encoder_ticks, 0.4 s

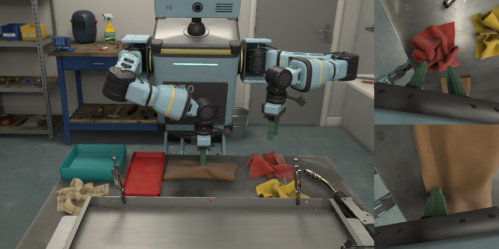R joints 111 5 -110 108 -98 72 14, 340 36 14, 1 0 -100, 100 1 1, 0. L joints 119 69 -96 136 -88 88 -51, 348 282 139, 0 0 -100, 89 -46 0, 40. Torso joints 446. Base. Camera 1607 13 659, -93 -3 -36, -3 100 1
3306,2106,800,3281,931,2864,2211,0,3397,2833,956,3592,1042,3053,1471,40,446,0,0,2048

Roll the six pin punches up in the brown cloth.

3310,2097,791,3303,926,2857,2243,0,3396,2833,955,3591,1042,3052,1471,40,446,0,0,2048
